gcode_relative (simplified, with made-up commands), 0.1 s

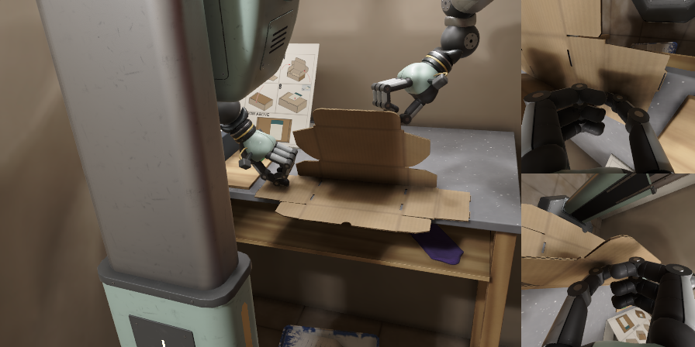R 390 -223 187, -56 56 -62, -23 61 76, 0, tips 0 1 145, 23 11 109, 0 11 108, -23 11 109. L 387 19 16, 15 -51 -84, 3 86 -52, 0, tips 0 -2 143, 23 -11 108, 0 -12 108, -23 -11 108. Base. Camera -622 -414 594, 80 39 -45, 40 -91 -9

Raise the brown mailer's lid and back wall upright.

T1 G91 G1 X-2.1 Y12.6 Z-17.0 A-1.5 B-1.9 C-2.1 S0.0
T2 G91 G1 X0.0 Y0.0 Z0.0 A0.0 B0.0 C0.0 S19.1
